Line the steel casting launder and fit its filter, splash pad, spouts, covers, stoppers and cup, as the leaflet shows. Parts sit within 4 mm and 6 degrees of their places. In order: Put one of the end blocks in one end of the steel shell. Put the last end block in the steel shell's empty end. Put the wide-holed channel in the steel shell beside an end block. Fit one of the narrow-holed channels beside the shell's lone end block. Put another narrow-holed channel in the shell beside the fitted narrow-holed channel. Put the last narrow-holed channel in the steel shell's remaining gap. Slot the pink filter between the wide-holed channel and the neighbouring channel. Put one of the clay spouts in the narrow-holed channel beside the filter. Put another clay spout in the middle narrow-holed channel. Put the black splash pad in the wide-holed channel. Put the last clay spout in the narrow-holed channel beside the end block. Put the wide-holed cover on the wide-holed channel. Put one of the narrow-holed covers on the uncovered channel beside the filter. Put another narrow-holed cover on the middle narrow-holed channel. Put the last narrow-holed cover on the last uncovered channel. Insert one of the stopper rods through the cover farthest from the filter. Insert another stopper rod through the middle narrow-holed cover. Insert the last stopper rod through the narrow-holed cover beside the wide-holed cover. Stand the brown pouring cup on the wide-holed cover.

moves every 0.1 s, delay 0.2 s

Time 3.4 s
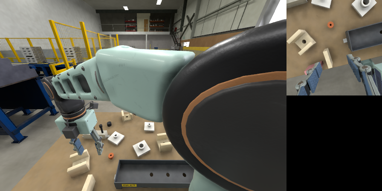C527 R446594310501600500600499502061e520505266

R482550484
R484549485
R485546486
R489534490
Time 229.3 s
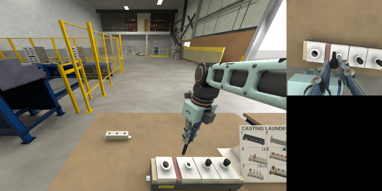C527 R552585320500600501592500538020e543505234

R504513494
R501508499
hold
hold
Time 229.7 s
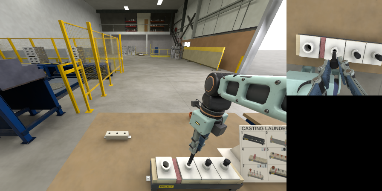C527 R557591314500600500592500538020e543507228

hold
R500500500
R500502501
R500504501
R500504501
R500504501500500499500
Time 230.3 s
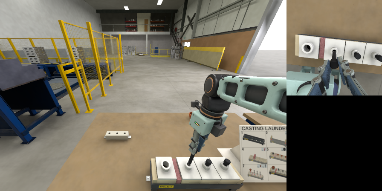C527 R557591315500600500592500538020e543507228

R500505501
R500506501
R500505500
R500505500
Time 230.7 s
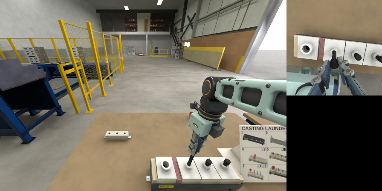C527 R557593315501600500592499538020e543507229

R500505500
R500504500
R500502500
hold
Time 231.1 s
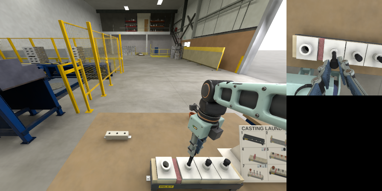C527 R557596315501600500592499538020e543506230

hold
R500508500
R500517500
R500523500
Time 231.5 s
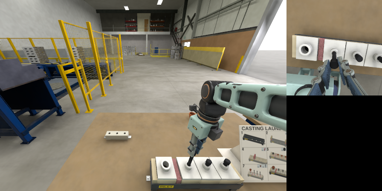C527 R557596315501600500592499538020e543506230

R500525500
R500524500
R500522500
R500516500
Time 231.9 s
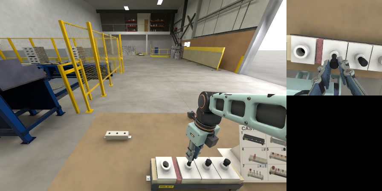C527 R557606315501600500592499539020e542505233

R500511500
R501508500
R501507500
R500504500
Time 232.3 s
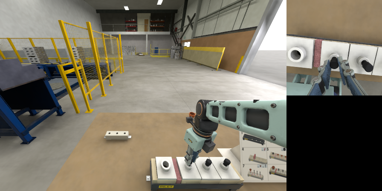C527 R557613315501600500592499539020e542505237

hold
hold
R500500500
hold
hold
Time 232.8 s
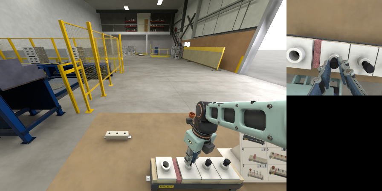C527 R557614315501600500592499539020e542504237

hold
R500500500500500500513
hold
hold
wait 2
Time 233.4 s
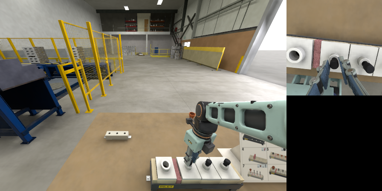C527 R557614315501600500592499538032e542504237

hold
R500489500
R500479499
R500477499
R500481500
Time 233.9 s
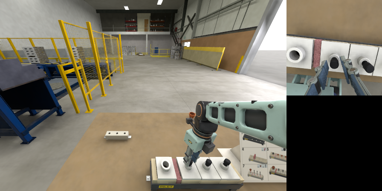C527 R557613315501600500592499539033e542505236

R500489501
hold
hold
hold
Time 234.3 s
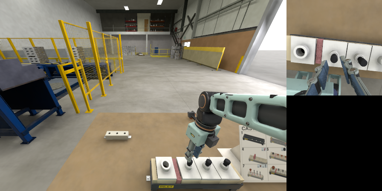C527 R557605315501600501592499539033e542506232

hold
B500497500
B500491500
B500484500
B500478500
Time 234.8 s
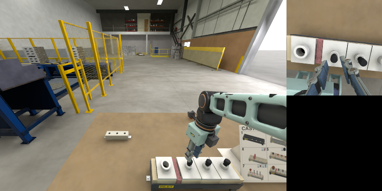C527 R557605315501600500592499538033e543505233

B500474501
B499470501
B499467500
B500466500
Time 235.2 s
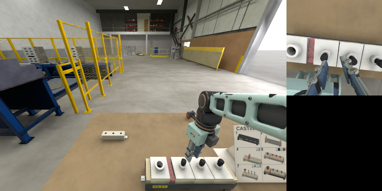C527 R557605315501600500592499538033e542506233

B500465501
R500500500 B500466501
B499468500
B500472500
